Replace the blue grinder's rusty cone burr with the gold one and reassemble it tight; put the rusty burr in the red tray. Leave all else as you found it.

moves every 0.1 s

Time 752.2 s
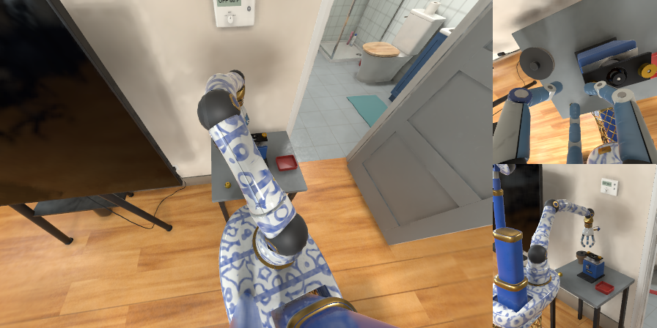C556 R490649404499600501567501426032t500472645i519511644m481511645e485562326

R524499490499554499500t500509498i493496497m508496497
R520503492499551499500t500498502i506504503m494504503
R513507495500542499500t500500501i500500501m500500501
R507509498500530499500t500497501i506503502m494503502
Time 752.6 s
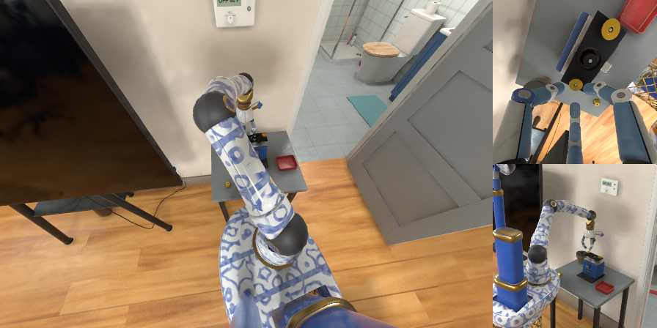C556 R497651401500600500506500400033t500473646i521512646m480512646e483562324

R502506499500516500500i503502501
R501503499500506500500
Rt500500501
hold
hold
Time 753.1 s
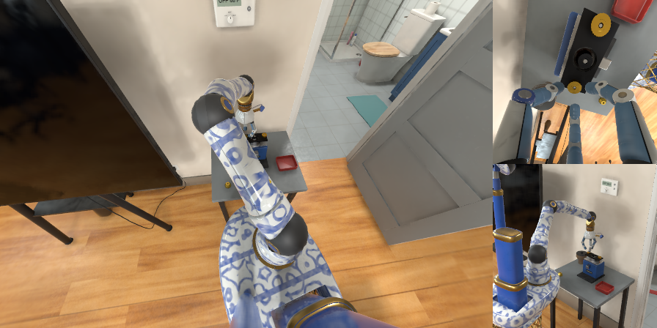C556 R498652401500600500496500400038t500473647i523514646m477513646e482564325

hold
hold
R499504501500506500500
R499509501499510500500
R500513500499508500500
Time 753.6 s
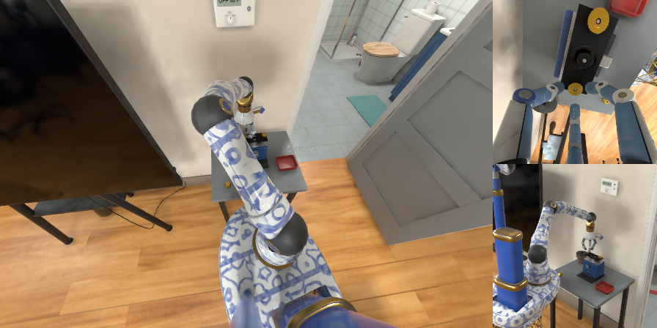C556 R498655401500600499487499401038t500473647i523514646m477513646e481565325

R501513500500504500500
R500511500
R500508500
R500504500
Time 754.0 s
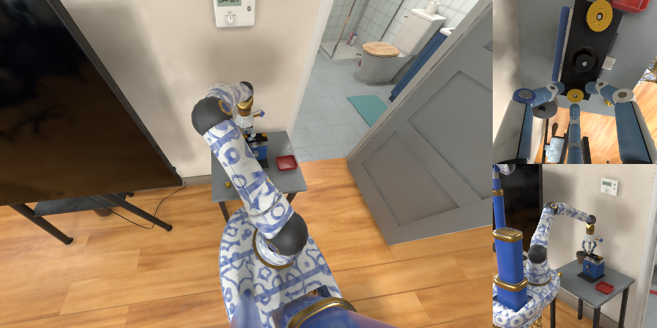C556 R498659401500600500485500401038t500473647i523514646m477513646e480567327

hold
hold
R500500500t500506499i496497500m504498500
hold
Rt500506500i496497500m504498500
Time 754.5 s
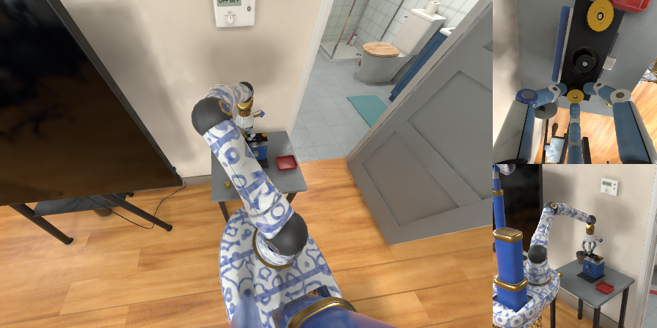C556 R498659401500600500485500401030t500478646i520512647m480512646e480567327

Rt500504500i496498500m504498500
Rt500504500i496498500m504498500
Rt500505500i496498500m504498500
Rt500505500i499500500m504497500
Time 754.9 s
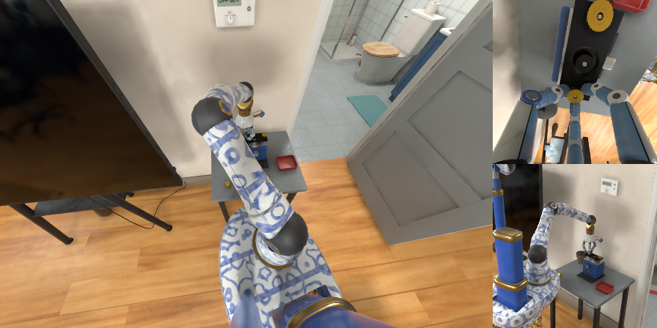C556 R498659401500600500485500401023t500482647i518510647m483510647e480567327

Rt500502499i496498498m503498499
Rt500507496i489493494m510494495
Rt500510494i485491492m514492492
Rm513492493
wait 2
R500499500500477500500
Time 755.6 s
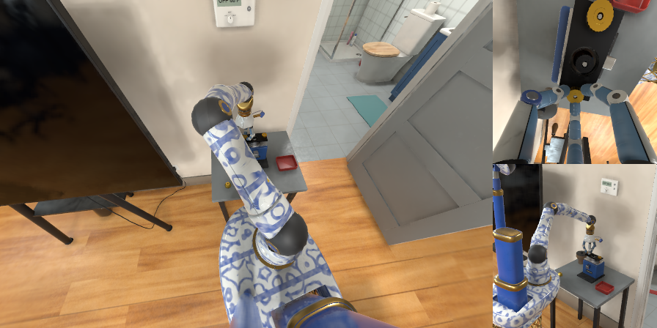C556 R498660401500600500485500401021t500483646i517509646m484509646e480567327

R500499500500454500500e508493501
R500499500500445501500t500510496m514493493
R500499500500444501500t500512495i485491492m516492492
R500499500500443500500t500513494i483489491m518491490
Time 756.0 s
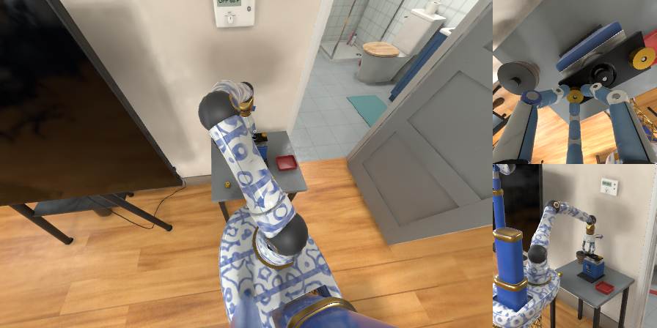C556 R498660401500600499563500423020t500483646i516510646m484509646e485564327

R500500500500443500500t500514493i482489490m519491489
R500499500500443500500i483489490
R500499500500444501500
R500500500500444501500
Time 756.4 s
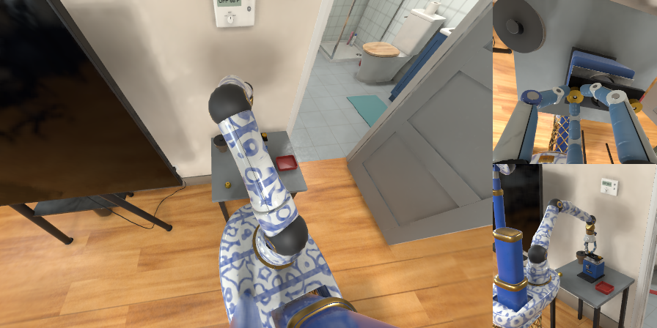C556 R498660401500600500600500494020t500483646i516509646m484509646e491560328

R500499500500443501500
R500499500500443500500
R500500500500444500500
R500500500500444500500
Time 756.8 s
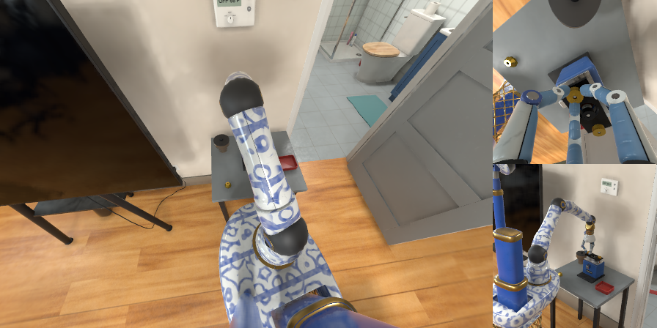C556 R498660401500600500578500562020t500483646i516509646m484509646e498557329

R500500500499444501500
R500500500499443501500e512498503
R500500501500443500500
R500500501500444500500
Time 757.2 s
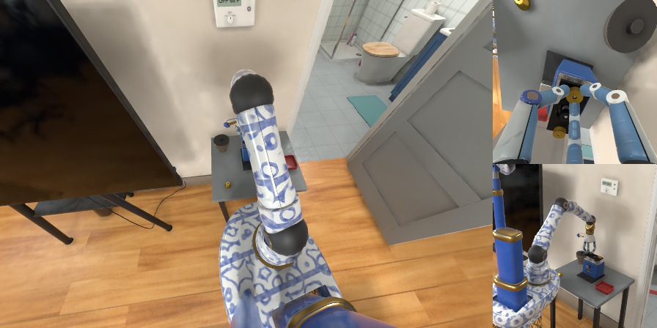C556 R498660401500600500507500600020t500482646i516509646m484509646e503556330

R500500501500444500500
R500500501500443501500
R500500500499443501500
R500500501499444500500
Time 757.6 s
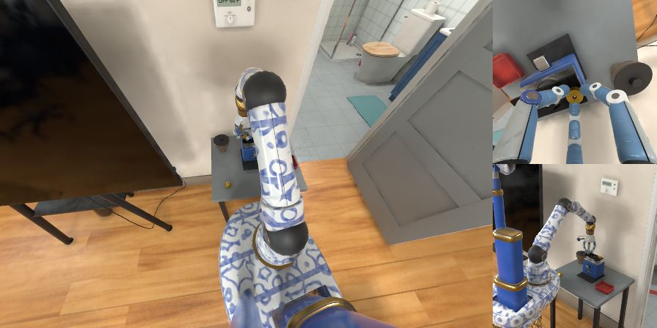C556 R498660401500600499424500565020t500482646i516508646m484508646e510555332

R500500501500444500500
R499500500500444500500t500515493i483492491
R499500500500443500500
R499500501500443501500
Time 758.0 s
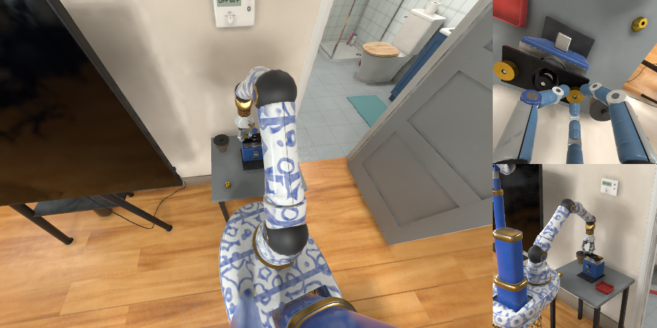C556 R498659401501600500400501499020t500482646i516508646m484509646e516555333

R499500501500443501500
R499500501500444500500
R499500500500444500500
R499500500499443500500
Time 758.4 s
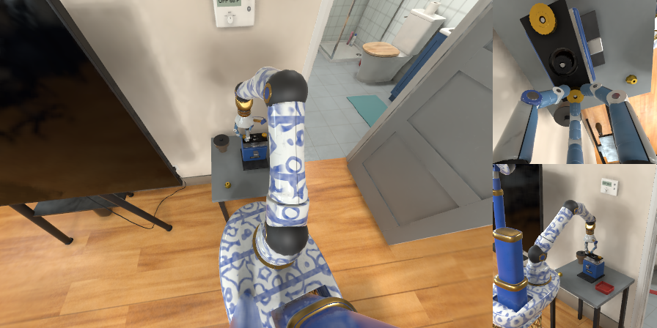C556 R498659401500600500433500426020t500483646i517509646m485509646e522556334

R499500500499443500500t500511495i486493493m513492493
R499500500500445501500t500504498i495497498m505497498
R499500500500450501500t500499500i501500500m499500500
R499501500500467500500t500498500i501500500m499501500
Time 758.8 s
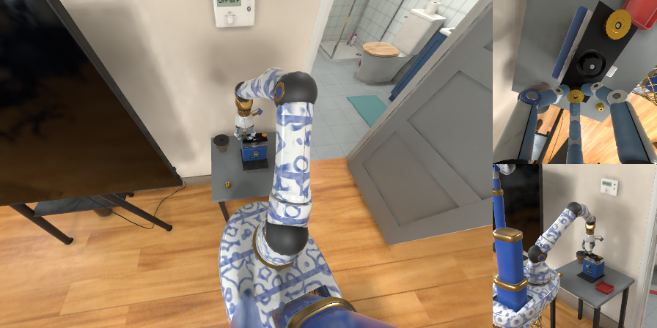C556 R498659401500600500512500401023t500482646i518510647m483510646e528558336

R499501500500486500500t500498500i501500500m499501500
Rt500498500i501501500m498501500
Rt500494500i504502500m495503500
R500500500500500500500t500493500i506504499m494503500
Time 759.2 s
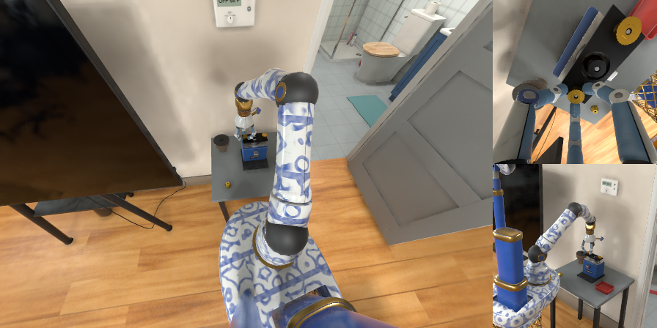C556 R498660401500600500518500402030t500477646i521511647m480512646e529558336

Ri505503499
Ri502502500
hold
hold
R500500499500523500500
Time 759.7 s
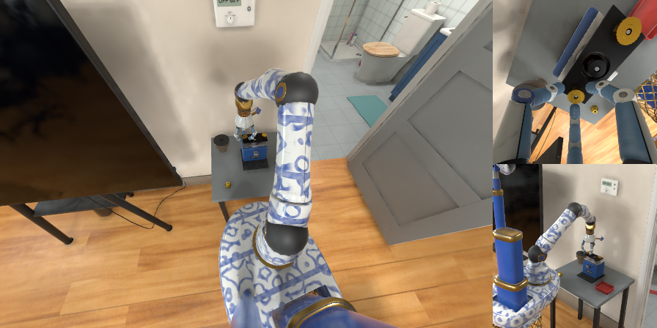C556 R498660401500600500518500402038t500473646i524514646m477513646e529558336

R500500499500546500500
R500499500500556500500
R500499500500556500500
R500499500500556500500
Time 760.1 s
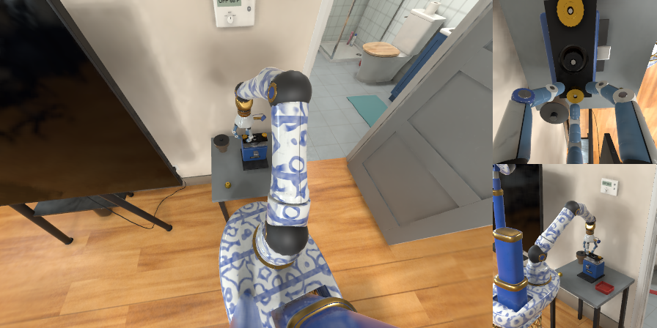C556 R498659401500600500448500415038t500473646i524514646m477513646e524556335

R500500500500557500500
R500500500500557499500e481497496
R501500500500557499500
R500499500500557500500
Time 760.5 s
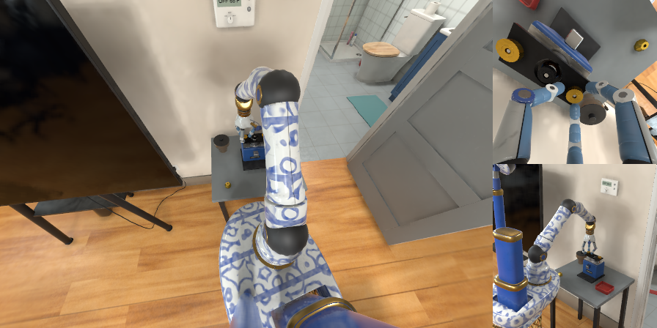C556 R498660401500600500404500471038t500473646i524514646m477513646e517555333

R501500500500556500500
R500500500500556500500
R500500500500557499500
R500499500500556499500
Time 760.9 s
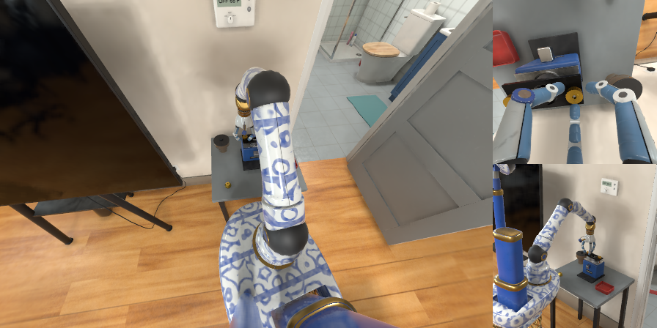C556 R498660401500600500420500560038t500473646i524514646m477513646e511555332

R500499500500556500500
R500500500500556500500
R501500500500557500500
R500500500500557499500
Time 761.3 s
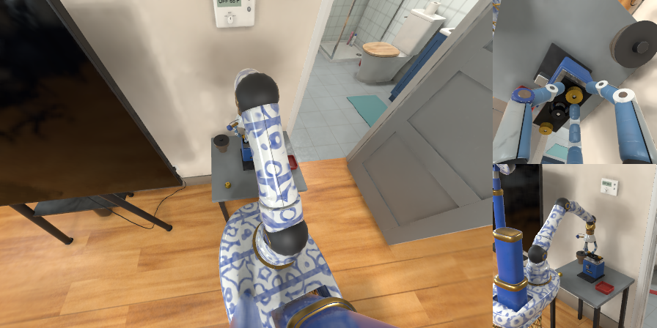C556 R498660401500600499479501598038t500473646i524514646m477513646e505556331

R501500499500557499500
R500500500501557500500
R500500500501556500500
R500499500500556500500
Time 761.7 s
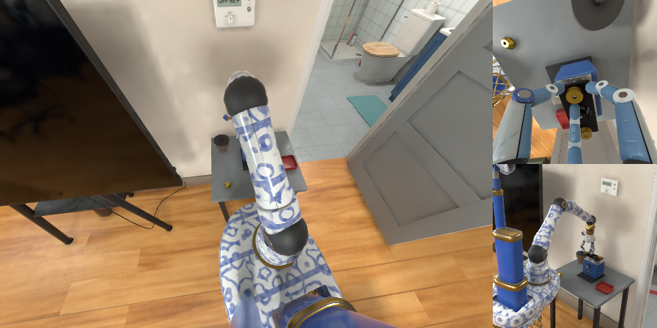C556 R498660401500600500559500581038t500473646i524514646m477513646e499557330

R501500500500557499500e482507497
R501500500500557499500
R500500500500556500500
R500500500500556500500
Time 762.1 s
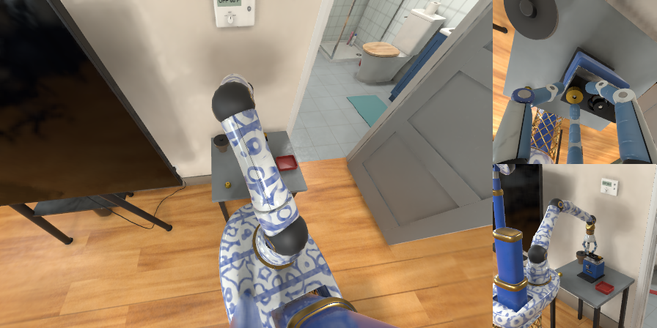C556 R498659401500600499600500501038t500473646i524514646m477513646e493559329

R500500499500556499500
R500499500500557499500
R500500500500557500500
R500500500501556500500
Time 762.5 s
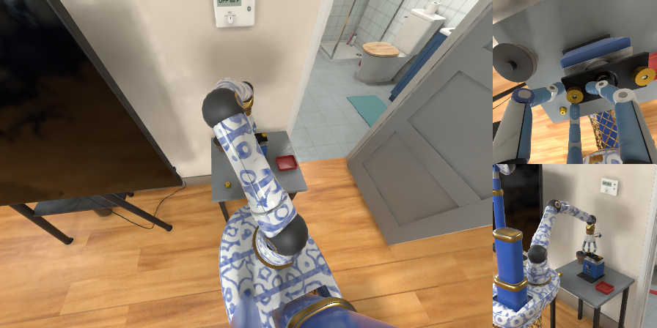C556 R498659401500600499575500434038t500473646i524514646m477513646e487563328

R500500499500556499500t500502500i498499500m502499500
R500500500500557499500t500507500i493496500m507496500e483513498
R500500500500553500500i495497500m505497500
R500500500500533500500t500503499i495497498m505497498
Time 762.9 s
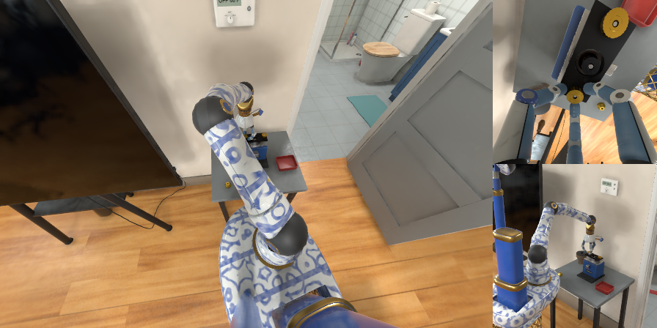C556 R498659401500600500494500400028t500478646i520512647m481511646e481567327

R501499500500512500500t500500501i499499500m501499500
Rt500503501i497498501m503498501
R500500500t500503501m499501501
Rt500505500i496498500
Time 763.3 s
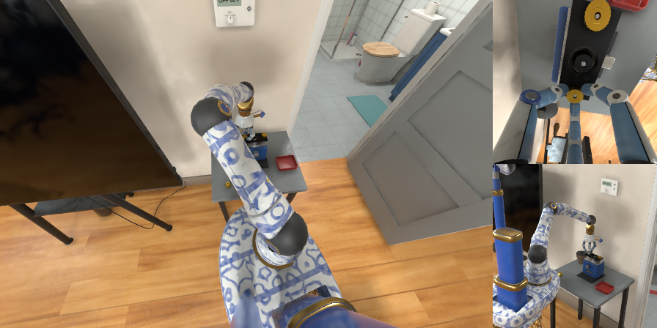C556 R498659401500600500484500401024t500480647i517510647m482510647e480567327

Rt500503499i496498498m505497498
Rt500506497i492495496m509494496
R500501500t500504497i494496496m507496497
Rt500505497i493495496m507496497
Rt500506497i492495495m508495496
Rt500507497m509495496
R500500500i491494496
R500500500500488500500i491494496m510495496
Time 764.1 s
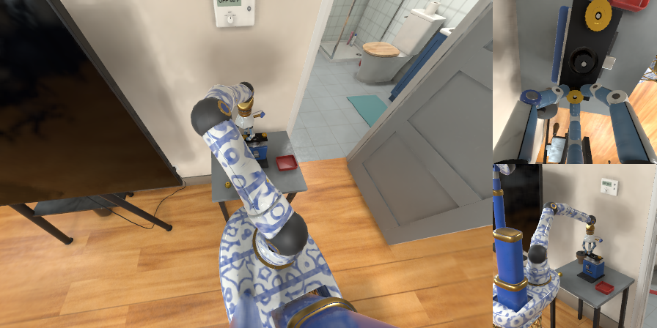C556 R498659401500600500484500401021t500482646i516509646m483510646e480568327

R500500500500466500500t500508497i491494495m510494495
R500500500500449500500i491493495
R500500500500443500500t500509496i490492494m511494494
R500500500500443500500t500510496i489491494m513493494
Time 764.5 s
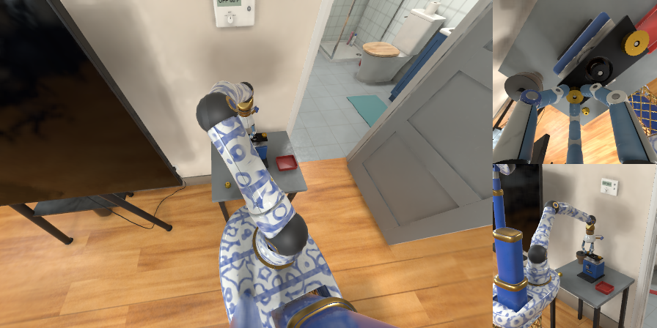C556 R498659401500600500546500411021t500482646i516509646m484509646e484564327

R500500500500443500500
R500500500500443500500e512492502
R500500500500443501500
R500500500500443501500
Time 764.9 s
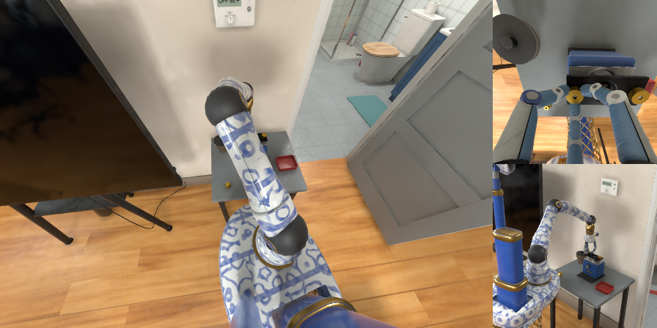C556 R498660401500600500597500474020t500482646i516509646m484510646e490561328

R500500500500443500500
R500500500500443500500
R500500500499443500500
R500500500499443500500
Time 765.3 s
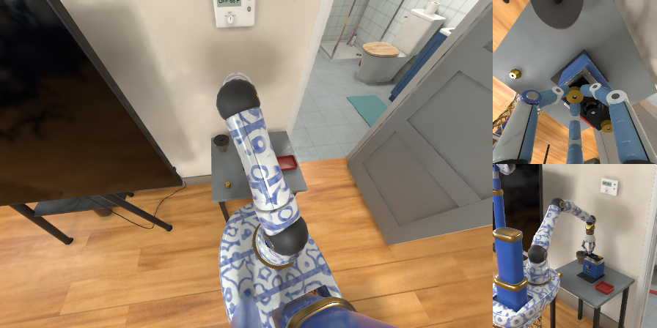C556 R498660401500600500584500554020t500482646i516509646m484509646e497558329

R500500500500443501500
R500500500500443501500
R500500500500443500500
R500500500500443500500
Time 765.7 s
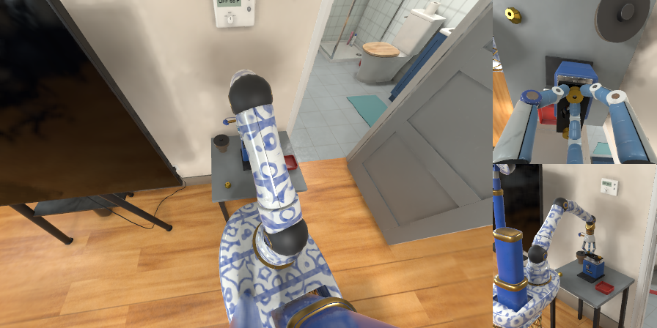C556 R498660401500600500517500599020t500482646i516509646m484509646e503556330

R500501500499443500500
R500501500499443500500
R500500500499443501500t500510495i489490493
R501500500500443501500e512499502
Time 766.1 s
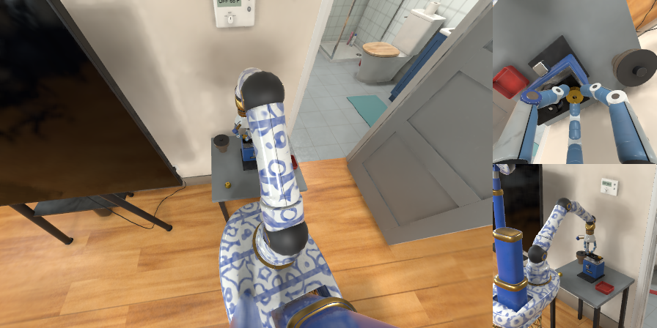C556 R498660401500600500438500578020t500482646i516509646m484509646e510555332

R500501500500443500500
R500501499500443500500
R501500500499443500500
R501500500499443500500
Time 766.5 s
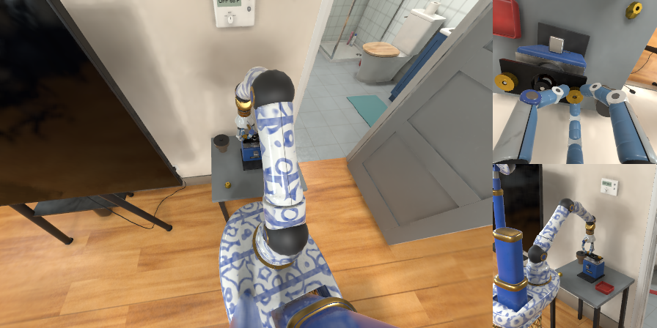C556 R498659401500600500400500507020t500482646i516509646m484509646e515555333

R501501500500443500500
R501501500500444501500
R500500500500443500500
R500501500499443500500
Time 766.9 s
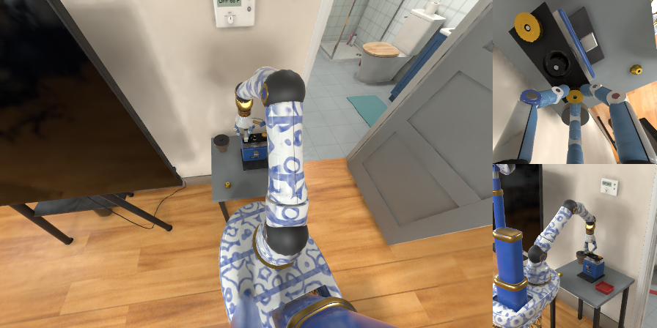C556 R498659401500600500428500431020t500482646i516509646m484510646e522556334

R500501500499443500500
R501501500500443500500t500505498i494495497m506496497
R501501500500443501500t500501500i499500500m500500501
R501501500500455501500t500499500i501501500m499501500
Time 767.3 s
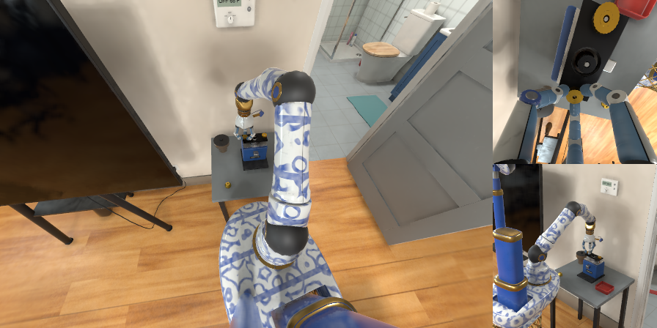C556 R498659401500600500503500400022t500481646i516509646m483510646e528557336

R500501500500478500500t500499500i502501500m499501500
Rt500498500i503500500m499501499
Rt500497500i503500500m498501500
Rt500493500i506503500m495503500
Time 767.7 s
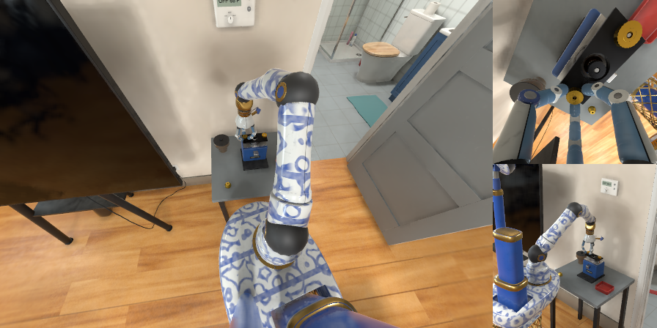C556 R498660401500600500522500403026t500479646i518510646m482511646e530558336

Rm495503500
hold
R500500500500514500500
R500500500500537500500
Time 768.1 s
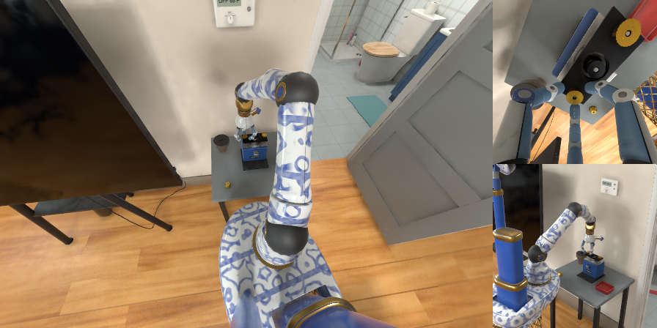C556 R498660401500600500520500402037t500473646i523513646m477513646e529558336

R500499500500552500500
R500499500500556500500
R500500500500557500500
R500500500500557500500
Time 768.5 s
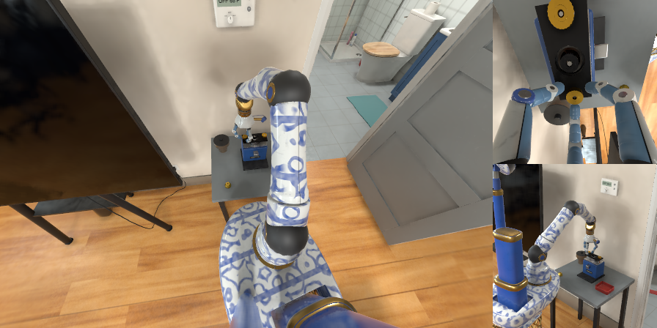C556 R498660401500600500440500420038t500473646i524513646m477514646e523556335

R501500500500557499500
R500499500500557499500
R500499500500557500500
R500500500500557500500
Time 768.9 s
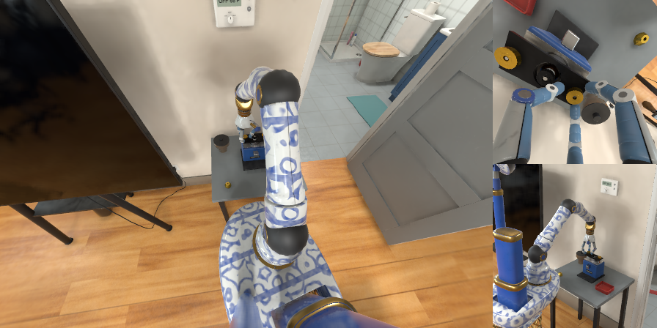C556 R498660401500600500400500490038t500473646i524513646m477514646e517555333

R500500500500557500500
R500500500500557499500
R500499500500557499500e482500496
R500500500500557500500
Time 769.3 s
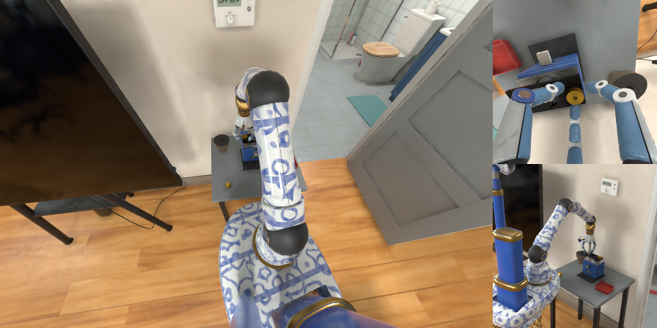C556 R498660401500600499426501568038t500473646i524513646m477514646e511555332

R500500500501557500500
R501500500500557500500
R500500500500556500500
R500500500500556499500
